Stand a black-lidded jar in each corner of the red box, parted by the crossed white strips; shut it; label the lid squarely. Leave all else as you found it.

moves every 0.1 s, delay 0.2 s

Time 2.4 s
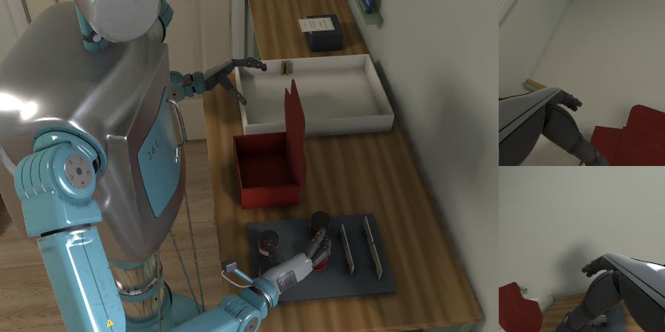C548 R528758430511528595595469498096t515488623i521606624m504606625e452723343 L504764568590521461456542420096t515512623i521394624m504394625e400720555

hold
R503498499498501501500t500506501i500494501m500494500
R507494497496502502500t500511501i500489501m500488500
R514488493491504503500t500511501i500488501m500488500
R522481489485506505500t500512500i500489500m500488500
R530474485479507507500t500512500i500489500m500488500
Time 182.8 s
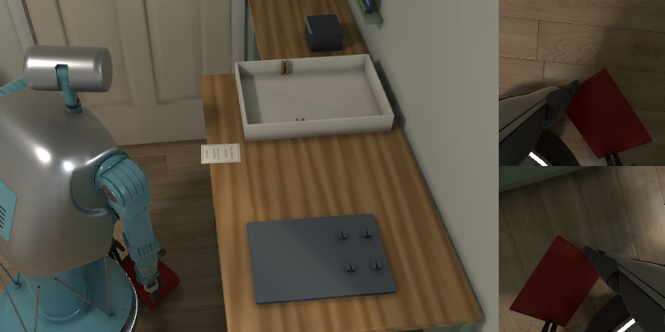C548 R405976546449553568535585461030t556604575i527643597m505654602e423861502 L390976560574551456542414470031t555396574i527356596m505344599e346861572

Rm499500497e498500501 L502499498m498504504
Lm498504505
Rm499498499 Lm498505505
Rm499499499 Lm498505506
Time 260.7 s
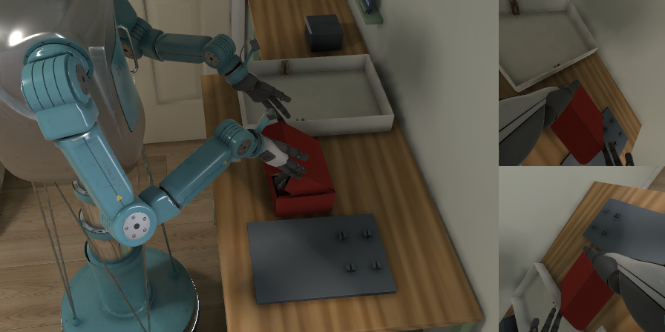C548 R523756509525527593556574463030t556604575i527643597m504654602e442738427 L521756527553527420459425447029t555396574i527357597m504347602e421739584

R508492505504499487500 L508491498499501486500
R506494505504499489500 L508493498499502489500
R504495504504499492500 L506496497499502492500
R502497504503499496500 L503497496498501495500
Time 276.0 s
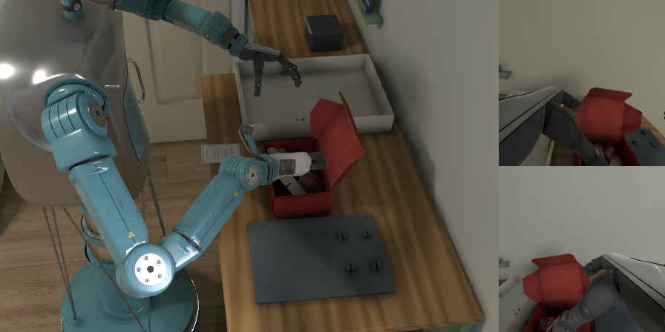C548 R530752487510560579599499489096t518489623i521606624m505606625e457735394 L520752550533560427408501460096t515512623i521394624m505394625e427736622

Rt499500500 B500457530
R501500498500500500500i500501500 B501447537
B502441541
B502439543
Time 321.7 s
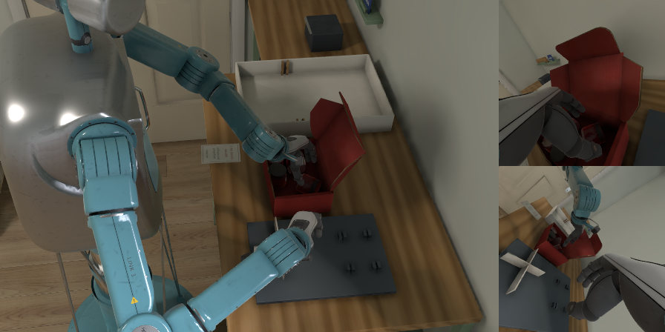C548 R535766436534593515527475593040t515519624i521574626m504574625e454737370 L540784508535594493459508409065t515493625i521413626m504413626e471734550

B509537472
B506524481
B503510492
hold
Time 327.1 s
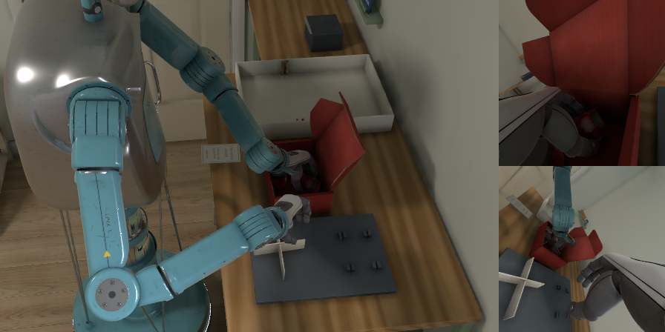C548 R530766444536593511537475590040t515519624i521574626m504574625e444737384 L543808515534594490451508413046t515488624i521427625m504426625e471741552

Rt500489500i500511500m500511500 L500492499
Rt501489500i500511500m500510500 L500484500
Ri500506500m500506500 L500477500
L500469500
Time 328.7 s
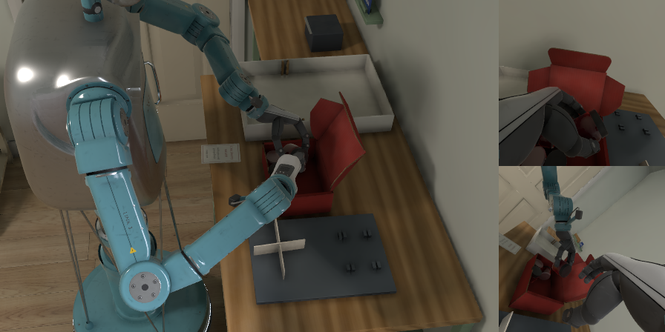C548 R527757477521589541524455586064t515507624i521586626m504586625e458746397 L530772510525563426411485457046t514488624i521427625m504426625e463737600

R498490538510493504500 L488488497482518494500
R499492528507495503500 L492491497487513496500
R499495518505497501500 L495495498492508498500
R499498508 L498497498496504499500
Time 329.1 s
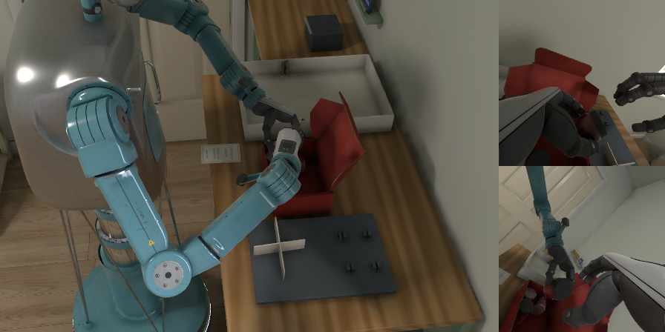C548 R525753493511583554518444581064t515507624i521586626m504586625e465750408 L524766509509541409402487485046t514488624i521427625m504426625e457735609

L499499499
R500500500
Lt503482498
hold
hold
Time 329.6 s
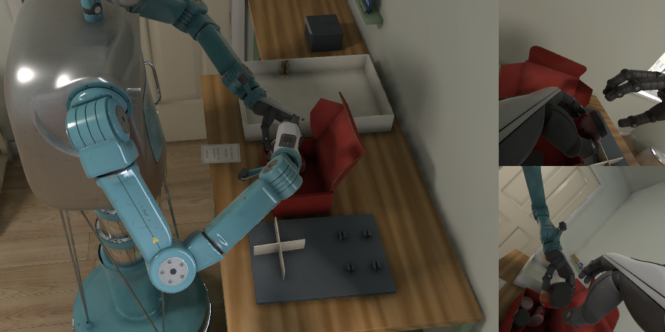C548 R525752496511582556517443580064t515507624i521586626m504586625e465751409 L523765508506538408401487489046t514488624i521427625m504426625e457735609

hold
R500500499
hold
R500500499
hold
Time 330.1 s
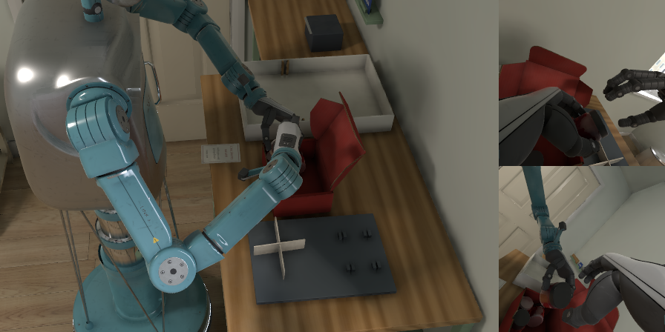C548 R525752495511582556517443580064t515507624i521586626m504586625e465751409 L523765508506538408402487488046t515488624i521427625m504426625e457735609

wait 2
R499503502
R498507505501500500500
R497512509
R496515512502500500500
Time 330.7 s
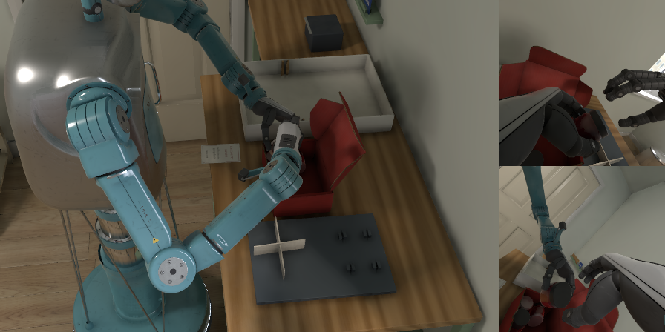C548 R525753496511582556517443580064t515507624i521586626m504586625e464751410 L523765508506538408402487488046t515488624i521427625m504426625e457735609

R496515513
R496514512
R498510509
R499506505
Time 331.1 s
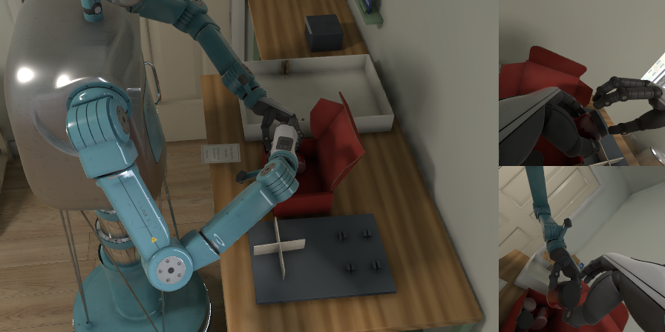C548 R523759501511581558517441579064t515507624i521586626m504586625e462754413 L523765508506538408402487488046t515488624i521427625m504426625e457735609

R499503502
hold
hold
hold
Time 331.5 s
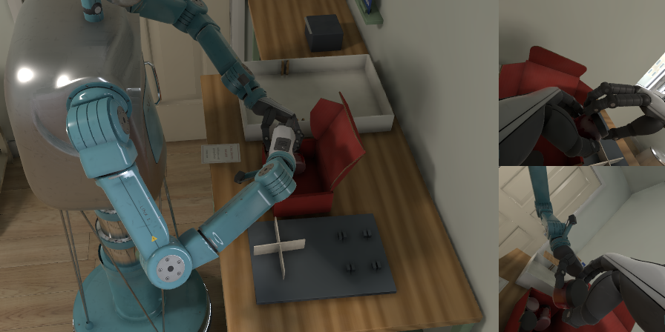C548 R523761503511581558517441579064t515507624i521586626m504586625e462755414 L523765508506538408402487488046t515488624i521427625m504426625e457735609

Rt500506500i500496500m500495500
hold
Rt500506500i500496500m500495500
Rt500505500i500495500m500495500
Rt500504500m500495500
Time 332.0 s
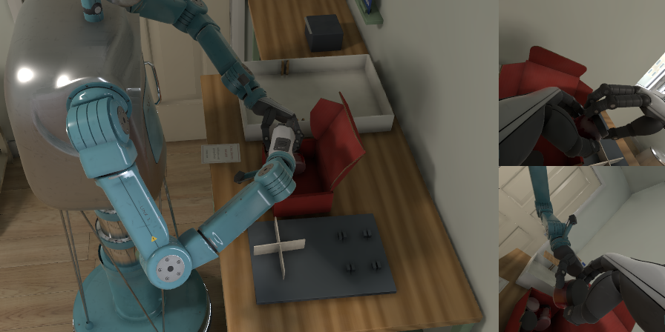C548 R523761503511581558517441579054t515512624i521582626m504581625e462755414 L523765508506538408402487488046t515488624i521427625m504426625e457735609

Rt500499500i500495500m500495500
Ri500495500m500495500
Rt500501500i500499500m499500500
Rt500508500i500497500m500500499
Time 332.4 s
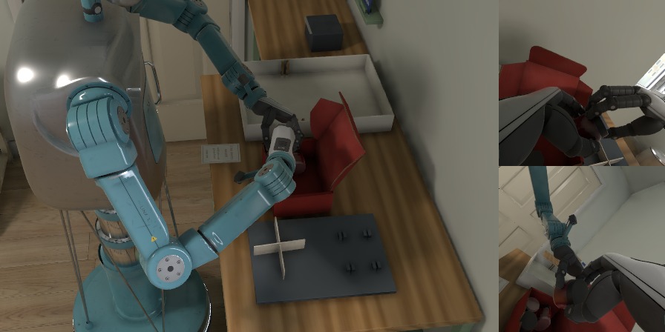C548 R523761503511581558518441579049t515512624i521577626m504576625e462755414 L523765508506538408402487488046t515488625i521427625m504426625e457735609

Rt500515499i500494499m500498499
Rt501518498i499490498m500495499
Rt501516498
Rt501517497i499489498m500493499
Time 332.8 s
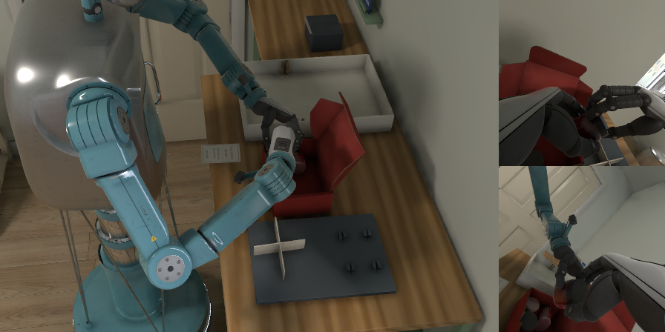C548 R523761502511581558518441579046t515515624i521577626m504576625e462755414 L524765508506538408402487488046t515488625i521427625m504426625e457735609

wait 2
L500500501t501491499i500506499m500503499
Lt499500500i500501500m500501500
Lt500501500i500499500m500499500
Lt500501500i500498500m500498500
Lt500501500i500498500m500497500
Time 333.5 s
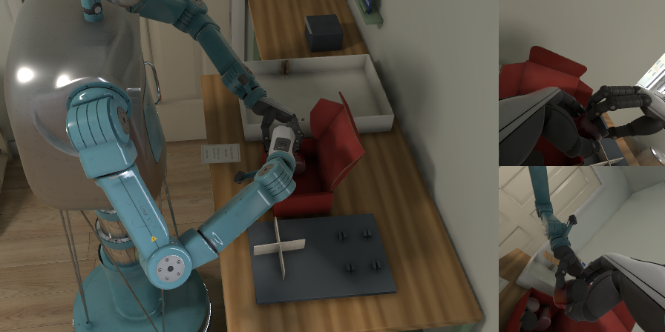C548 R523761503511581558517441579046t516515624i521576625m504576625e462755414 L524765508506538408402487488050t515490625i521425625m503425625e457735609

Lt500502500i500497500m500497500
Lt500507500i500490500m500490500
L500500501t500505500i500489500m500490500
L500499502t500502500
L499498504m501497500
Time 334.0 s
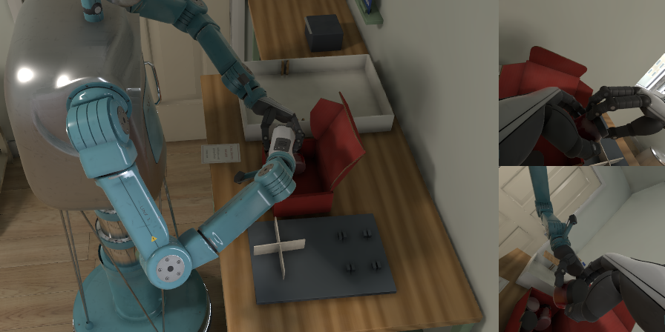C548 R523761503511581558518441579046t515515624i521576625m504576625e462755414 L524765508506538408402487488061t515494625i521418626m503418625e457735609

L499495511
Rt500517497i500489498 L499493519t500499500
L497491528
R501500501 L494492536
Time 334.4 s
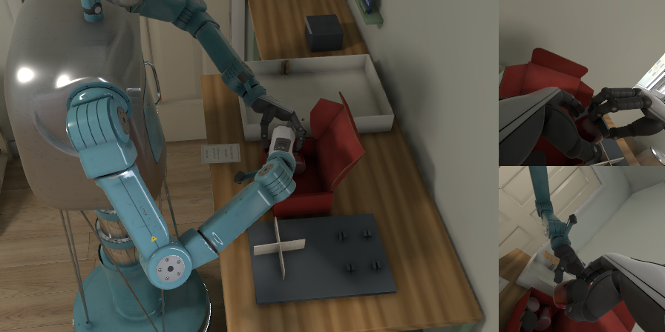C548 R523761502511581558517441579046t515515624i521576625m504576625e462755414 L523763513506538408402487488066t515494625i521413625m504413625e455732613

R503502502498500499500 L490494542
R507505503494500498500 L487497546
R513510505489499497500 L484501549
R518515507484498496500 L482503550
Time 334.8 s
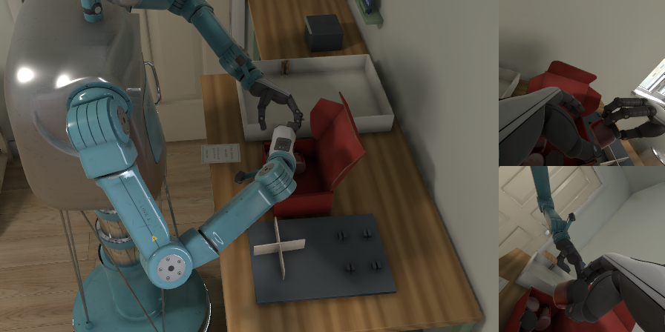C548 R524762503512582556517442580046t515515624i521576625m504576625e463755415 L520761527506538408402487488066t515494625i521413625m504413625e446724624

R523519509480497495500 L483503546
R526521510477497495500 L485503540
R528523511476497495500 L489502528
R527523510476497495500 L493502518
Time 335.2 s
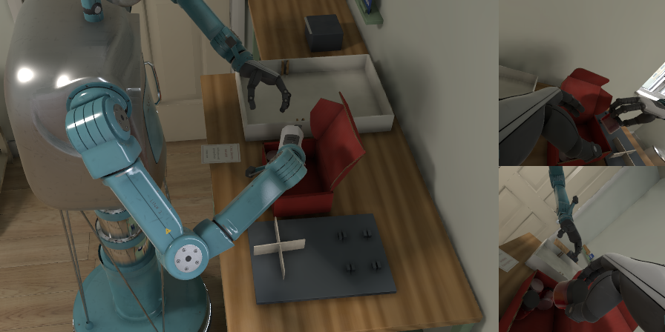C548 R532769505515592536511462592046t515515624i521576625m504576625e475750421 L513762546506538408402487488066t515494625i521413625m504413625e435714633

R524521509478497495500 L497501508
R521518508481498495500 L499501503
R515512506487499496500
R509507504492499497500
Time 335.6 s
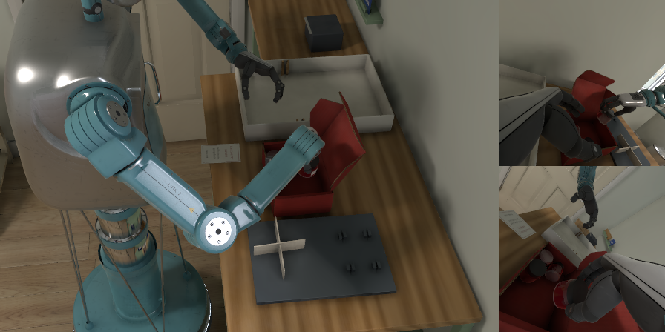C548 R543779508521598505505493600046t515515624i521576625m504576625e487744433 L510762553506538408402487488066t515494625i521413625m504413625e432712634

R504503502496499499500
hold
hold
hold
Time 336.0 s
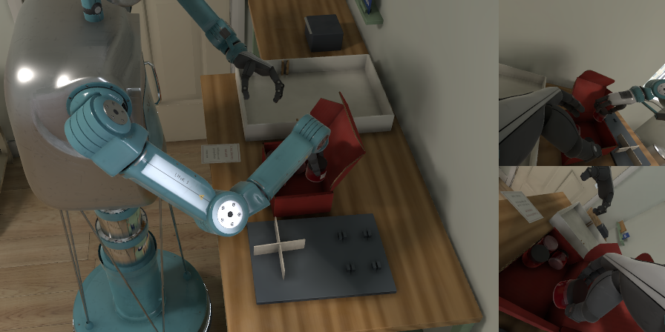C548 R546782509524597495504504600046t515515624i521576625m504576625e489742436 L510762553506538408402487488066t515494625i521413625m504413625e432712634

hold
R499503501500502499500
R499507502501504498500
R498514503501506498500
R499520503500506497500
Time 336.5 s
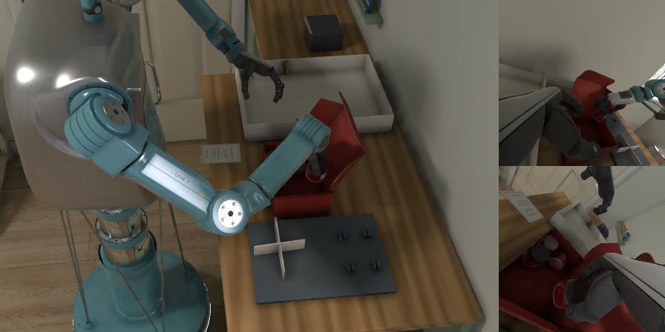C548 R546783510525597495505504600046t515515624i521576625m504576625e488743436 L510762553506538408402487488066t515494625i521413625m504413625e432712634

R499526502500504498500
R500529501500502499500
R500530500
R500527500
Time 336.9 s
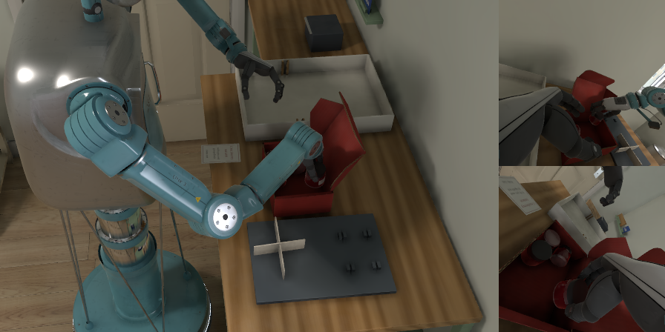C548 R546791511527596494512503599046t515515624i521576625m504576625e484747437 L510762553506538408402487488066t515494625i521413625m504413625e432712634

R499521500
R499515500
R500510500
R500506500
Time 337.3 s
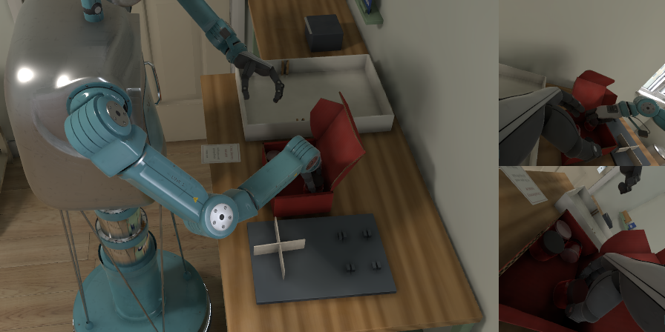C548 R546802511527596493513503599046t515515624i521576625m504576625e483749439 L510762553506538408402487488066t515494625i521413625m504413625e432712634

R500502500
L500500500
hold
hold
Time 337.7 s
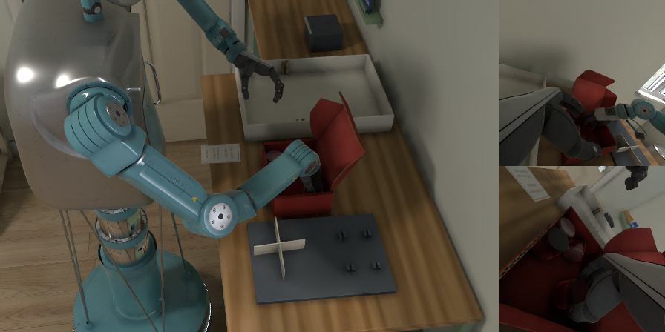C548 R546804511528596493513503599046t514515624i521576625m504576625e482749440 L510762553506538408402487488066t515494625i521413625m504413625e432712634

Rt501509499i499495499m501497499
Rt500501500i500499500m500499500
Rt500499500i500501500m500501500
Rt500499500i500502500m500502500
Rt500498500i500502500m500502500
Rt500498500i500502500m500503500
Rt500498500i500502500m500502500
Rt501500500i500502500m500502500
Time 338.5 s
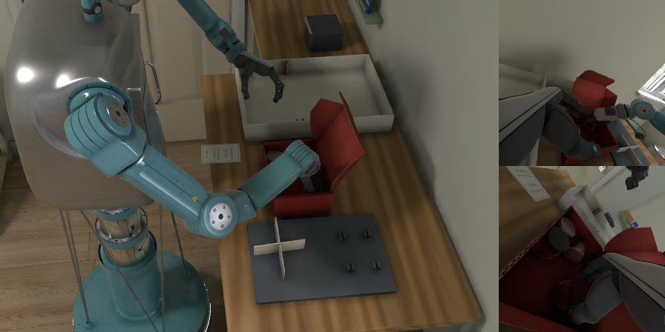C548 R546804511527596493513503599053t514512624i521579625m504579625e482749440 L510762553506538408402487488066t515494625i521413625m504413625e432712634

R500497500
R500493500
R500485500t500501500
R499475500501501501500
R497469502502503504500
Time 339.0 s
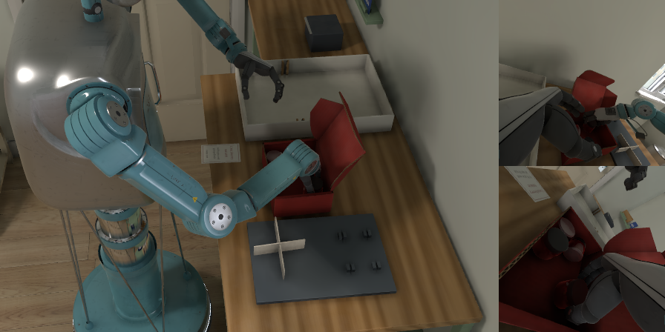C548 R546802511527596493513503599054t515512624i521581625m504581625e483749439 L510762553506538408402487488066t515494625i521413625m504413625e432712634

R492469505503506508500
R486476508505509513500
R480485510507513518500
R477495512508516521500
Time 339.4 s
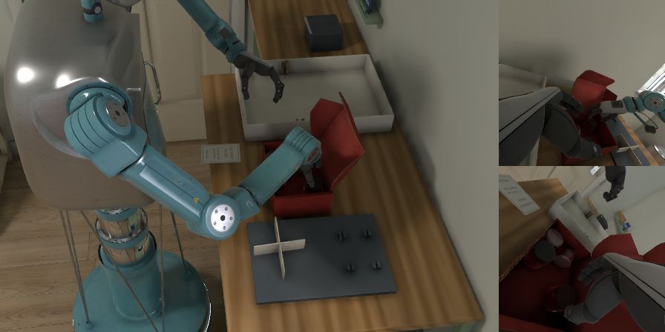C548 R543790512520598495518501598053t515512624i521581625m504581625e484747438 L510762553506538408402487488066t515494625i521413625m504413625e432712634

R475502513509517523500
R476505512509516522500e491507503
R477508510508515520500e492506500
R483507507506512516500
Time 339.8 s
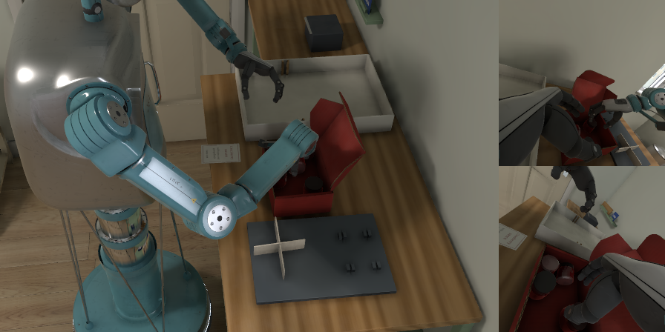C548 R531789518486599507542499591053t515512624i521581625m504581625e481750440 L510762553506538408402487488066t515494625i521413625m504413625e432712634

R488506505504508511500
R494503504503504506500
R497502501
hold
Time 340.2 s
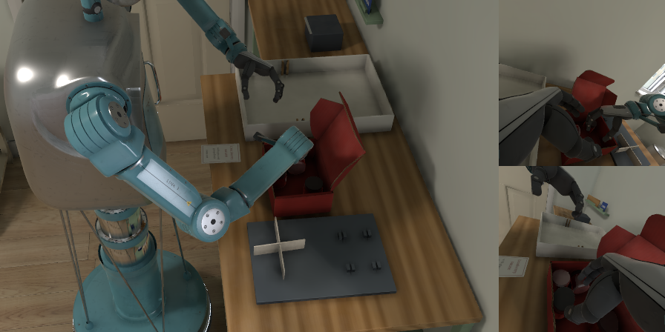C548 R525791520471594516554502584053t515512624i521581625m504581625e478752440 L510762553506538408402487488066t515494625i521413625m504413625e432712634

hold
R500500500
hold
R500502500
R500505500500501500500
R499510501
